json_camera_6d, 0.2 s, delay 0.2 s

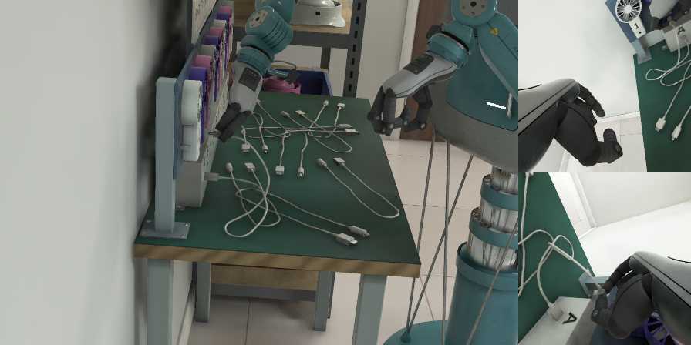R -73 -62 1351, -53 78 34, 0 40 -92, 1, tips 18 35 107, 19 56 108, 6 45 62. L 220 -57 1186, -6 92 39, 88 -13 45, 13, tips 18 -27 106, 17 -67 107, 6 -43 75. Base. Camera 605, 6 -92 -39
{"right": {"position": [-0.073, -0.062, 1.351], "rotation": [0.846, 0.490, 0.211, -0.002, 0.398, -0.917], "gripper": 0.001, "thumb": [0.018, 0.035, 0.107], "index": [0.019, 0.056, 0.108], "middle": [0.006, 0.045, 0.062]}, "left": {"position": [0.220, -0.057, 1.186], "rotation": [-0.466, -0.370, 0.804, 0.883, -0.132, 0.451], "gripper": 0.013, "thumb": [0.018, -0.027, 0.106], "index": [0.017, -0.067, 0.107], "middle": [0.006, -0.043, 0.075]}, "base": [0.000, 0.000, 0.000]}

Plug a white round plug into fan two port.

{"right": {"position": [-0.080, -0.063, 1.349], "rotation": [0.865, 0.452, 0.217, 0.026, 0.391, -0.920], "gripper": 0.000, "thumb": [0.019, 0.046, 0.101], "index": [0.021, 0.046, 0.102], "middle": [0.006, 0.046, 0.061]}, "left": {"position": [0.220, -0.057, 1.186], "rotation": [-0.466, -0.370, 0.804, 0.883, -0.132, 0.451], "gripper": 0.013, "thumb": [0.017, -0.027, 0.106], "index": [0.017, -0.067, 0.107], "middle": [0.006, -0.044, 0.074]}, "base": [0.000, 0.000, 0.000]}
